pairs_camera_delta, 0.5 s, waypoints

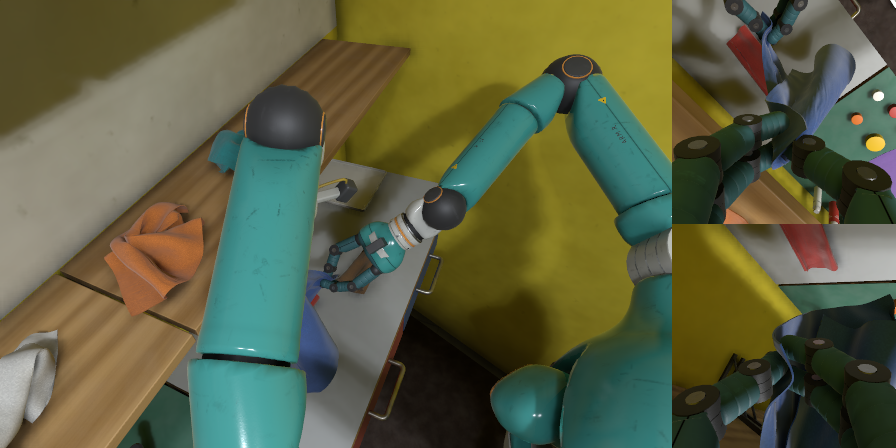R -11 98 721, -78 53 32, 48 85 -23, 0, tips 0 -6 146, 12 5 148, -12 4 147. L -63 44 554, -8 56 82, 33 79 -51, 0, tips 0 3 146, 12 -5 147, -12 -6 148. Base. Camera 1659, -7 -70 -71

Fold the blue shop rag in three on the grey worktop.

R: position x=+10 y=-7 z=+0 rotation rx=+5.3 ry=+2.1 rz=-3.4 thumb thumb_x=+0 thumb_y=+15 thumb_z=-7 index index_x=+0 index_y=-12 index_z=-6 middle middle_x=+0 middle_y=-12 middle_z=-6 | L: position x=+5 y=+16 z=+2 rotation rx=-0.5 ry=+1.3 rz=+4.4 thumb thumb_x=+0 thumb_y=-15 thumb_z=-8 index index_x=+0 index_y=+11 index_z=-5 middle middle_x=+0 middle_y=+13 middle_z=-6
